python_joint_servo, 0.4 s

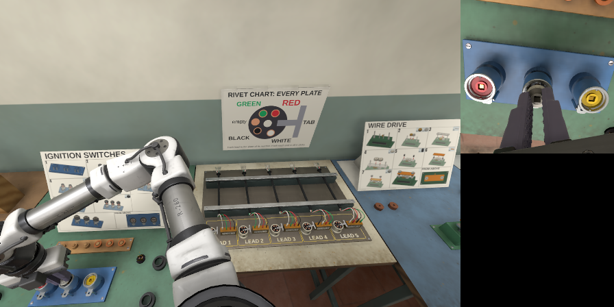R joints -16 94 -102 104 -89 77 -81, 438 455 75, 0 0 -100, 35 -94 0, 12. Torso joints 678. Base. Camera 254 -4 677, 75 -4 -66, -5 -100 0
arm.servo_j([-0.274, 1.641, -1.781, 1.813, -1.555, 1.350, -1.422])
arm.gripper.move(0.012)
torso.move(0.678)
base.move(0.000, 0.000, 0.000)

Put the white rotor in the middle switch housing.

arm.servo_j([-0.277, 1.629, -1.795, 1.809, -1.570, 1.339, -1.420])
arm.gripper.move(0.007)
